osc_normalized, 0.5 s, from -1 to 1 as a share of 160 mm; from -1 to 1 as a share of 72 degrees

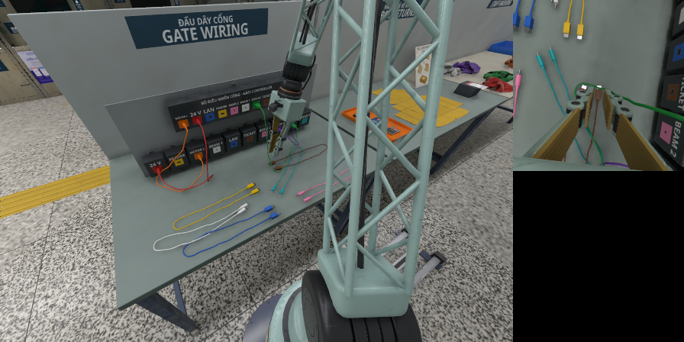R 617 -233 88, -1 21 -98, 100 5 0, 21. Base. Head -29 44. Camera 52 170 630, 62 -35 -70, -48 -88 0

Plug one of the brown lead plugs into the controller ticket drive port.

[0.015, -0.136, -0.222, -0.001, 0.000, 0.008, 0.72, 0.000, 0.000, 0.000, 0.000, 0.000]
